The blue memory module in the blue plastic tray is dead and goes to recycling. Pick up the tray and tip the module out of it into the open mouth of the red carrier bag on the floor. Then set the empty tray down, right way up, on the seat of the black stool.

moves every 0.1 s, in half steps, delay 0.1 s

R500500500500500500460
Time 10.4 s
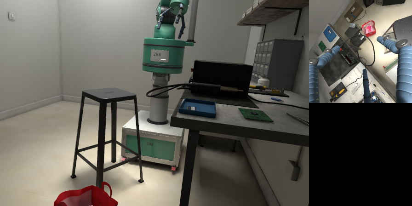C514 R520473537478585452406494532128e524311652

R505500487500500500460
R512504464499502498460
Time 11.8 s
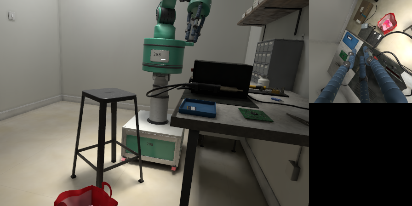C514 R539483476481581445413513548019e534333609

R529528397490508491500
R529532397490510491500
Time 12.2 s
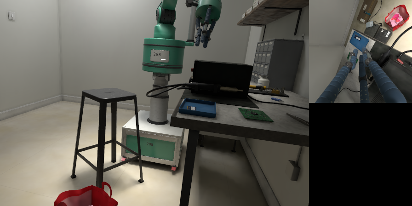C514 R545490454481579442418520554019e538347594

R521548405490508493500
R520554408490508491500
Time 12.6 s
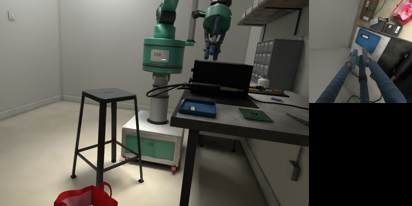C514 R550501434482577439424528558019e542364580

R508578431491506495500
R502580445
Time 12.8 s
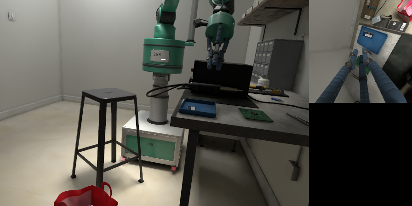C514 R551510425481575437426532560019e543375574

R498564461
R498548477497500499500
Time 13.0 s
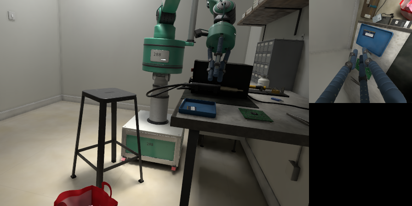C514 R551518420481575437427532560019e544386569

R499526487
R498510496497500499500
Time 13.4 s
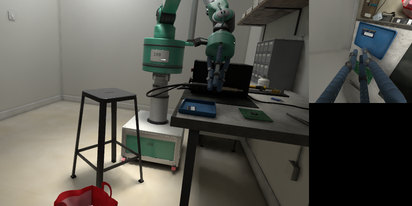C514 R551523418481574436427533560019e544393566

R499502498
R500510491
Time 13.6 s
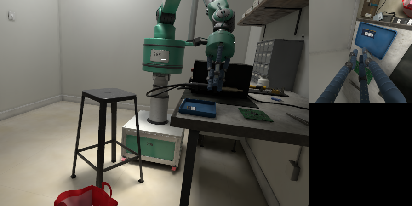C514 R551523418482574436427533560019e544393566

R501520482
R501534478
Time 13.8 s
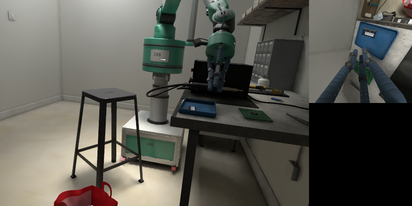C514 R551525416482574436427533560019e544394566

R501538473
R503540477
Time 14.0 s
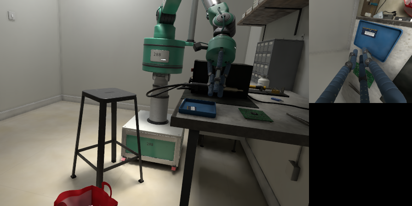C514 R552529414482575436427533560019e544399564

R501538482
R500532489
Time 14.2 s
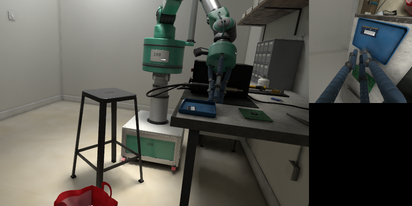C514 R552534411481575436427533560019e544404562

R499526494
R501518497
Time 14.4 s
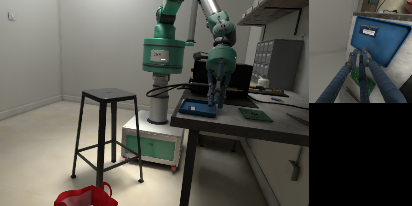C514 R552537410481575436427533560019e544408561

R500510500
R500504500
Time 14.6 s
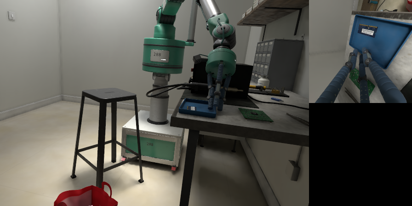C514 R552538410481574436427533560019e544410560

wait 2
R500504500500498500481
hold
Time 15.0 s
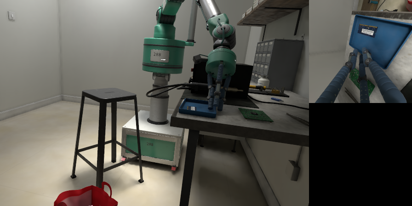C514 R552538410481574436427533560019e544411560

hold
R500504500
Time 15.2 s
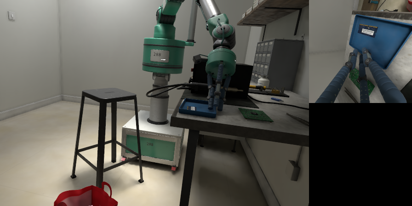C514 R552538410482574435426533559017e544411560

hold
hold
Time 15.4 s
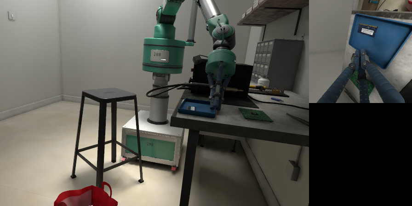C514 R552539410482574435426533559004e544411560

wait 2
R500484500
R500464500
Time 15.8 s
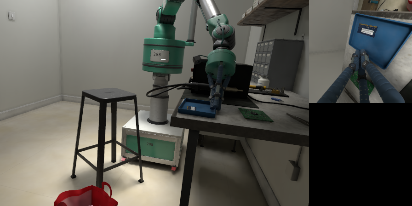C514 R552539410482574435426533559004e544411560

R500438500
R498430501
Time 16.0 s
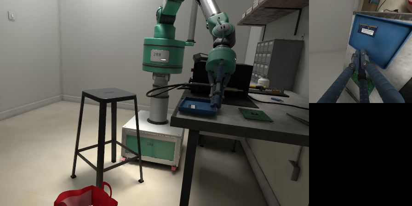C514 R552535410482574435426534559004e544408561

R500430500
R501444502
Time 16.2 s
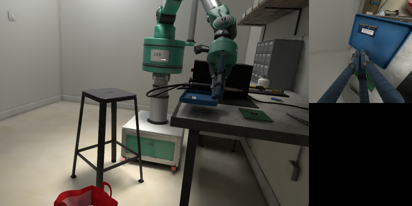C514 R552528410482574435426534559004e544402562

R500468500
hold
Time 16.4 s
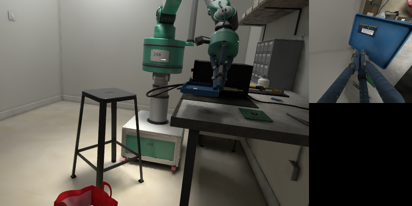C514 R552522410482574435426533559004e544397563

hold
hold
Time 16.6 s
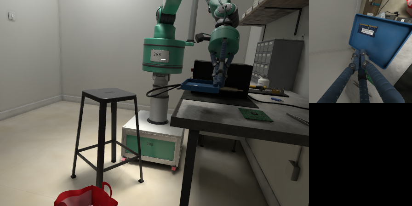C514 R552520410482574436426533559004e544396563

hold
hold
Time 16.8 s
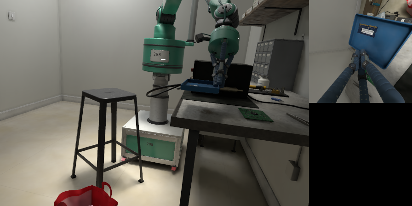C514 R552520410482574436426533559004e544396563

R479496507
R456492513
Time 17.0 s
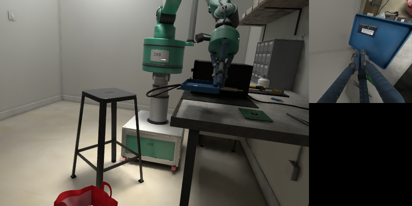C514 R551520410482574436426533559004e544396563

R434490519
R420492522501502502500
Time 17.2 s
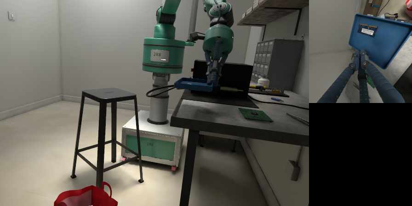C514 R545519412482574435426534559004e541394564

R404492525
R395490529502502504500
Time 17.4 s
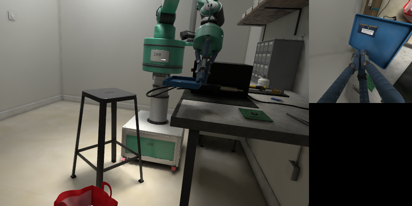C514 R536519414481574435427533559004e537391565

R390492529
R390496529501502502500
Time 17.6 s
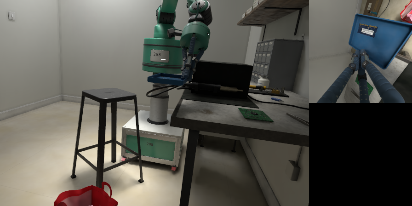C514 R524518417480574436426532560004e531387566

R391500531501504502500
R392502533
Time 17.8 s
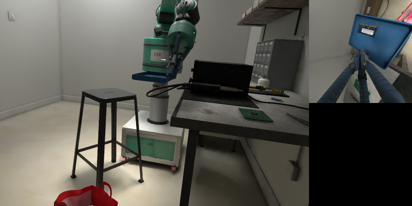C514 R512518421480574436427532560004e524384568

R393508530
R392512528501502502500
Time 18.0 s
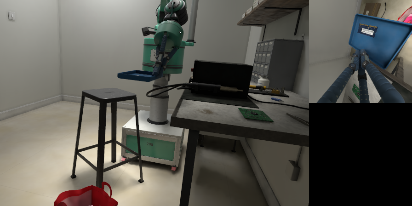C514 R500518424479574436427532561004e518382570

R393522530
R397530530500504500500
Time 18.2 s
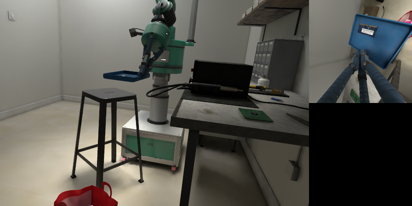C514 R489520427479574436427531561004e512382571

R402544531
R411558526
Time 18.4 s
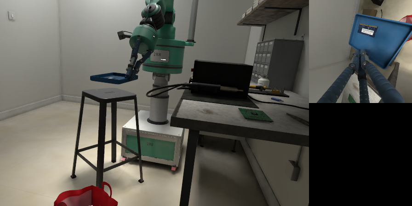C514 R477524431478574437428532562004e506384573

R423572523501502497500
R439586521501502493500
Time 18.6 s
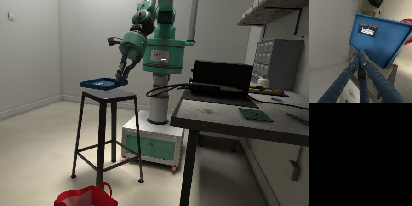C514 R468531433478575437428532562004e501389574

R459600516501502488500
R473604512503502483500
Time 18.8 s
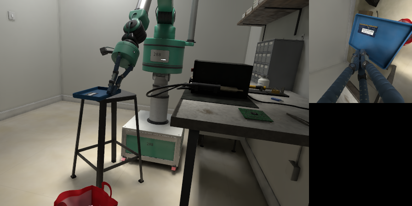C514 R462541436480576438430534563004e496395573

R488606508503502483500
R498602505503502483500
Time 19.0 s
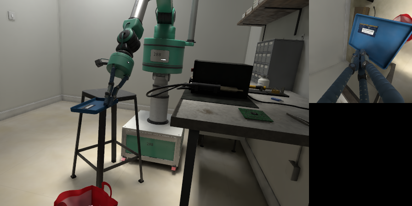C514 R459553437485578439433537564004e491402569

R508602503503502481500
R509604500503502481500
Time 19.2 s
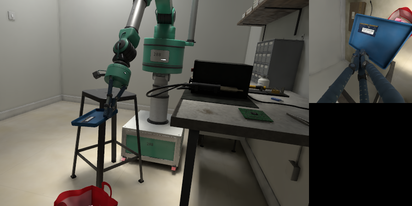C514 R460564437490580440436541565004e488408565

R512602501503500483500
R514592498502500484500
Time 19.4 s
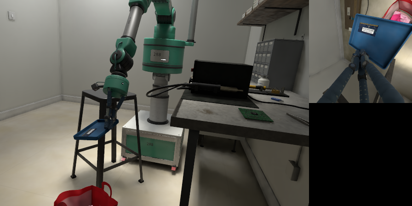C514 R461576437495581442440544566004e485415560

R513582499501502487500
R511570500500500491500
